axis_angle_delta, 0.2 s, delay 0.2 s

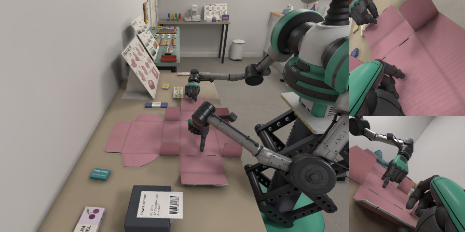R 445 -230 36, 7 69 -72, 8 71 70, 19, tips 16 19 106, 18 62 108, 6 44 74, -10 40 66, -21 40 59. L 435 37 13, 1 0 -100, 0 100 0, 68, tips 15 10 124, 15 -103 125, 6 -44 74, -10 -40 66, -21 -39 59. Base. Camera 530 701 560, 2 -84 -55, -100 -2 0

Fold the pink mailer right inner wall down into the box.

right position: 0.2 0.0 -0.1; rotation: 0.19 0.98 -0.02 0.1; gripper: 1.6; thumb: 0.0 -0.1 0.0; index: 0.1 -0.8 0.0; middle: 0.0 0.0 0.0; ring: 0.0 0.0 0.0; little: -0.1 0.0 0.0
left position: 0.0 0.1 -1.1; rotation: 0.38 0.92 0.11 0.6; gripper: 5.3; thumb: 0.0 -0.8 0.2; index: 0.0 0.1 0.0; middle: 0.0 0.0 0.0; ring: 0.0 0.0 -0.1; little: -0.1 0.0 -0.1
base: 0.0 0.0 0.0
